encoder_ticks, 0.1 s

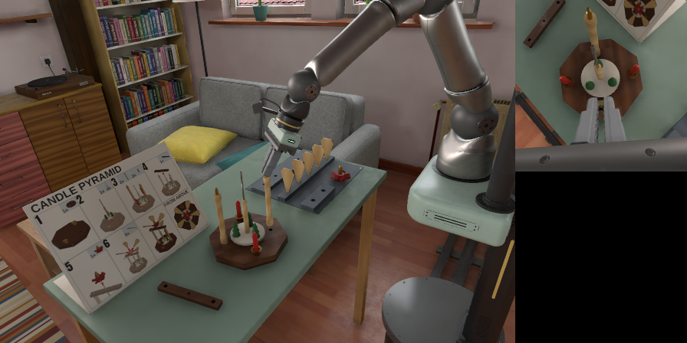R joints -43 24 12 101 -11 29 9, 407 479 207, 28 36 -89, 79 -61 0, 6. Torso joints 479. Base. Camera -86 1103 642, 56 -67 -48, -79 -61 -7
1554,2316,2180,3202,1927,2375,2147,6,479,0,0,2048

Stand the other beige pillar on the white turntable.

1558,2318,2184,3201,1931,2376,2144,0,479,0,0,2048
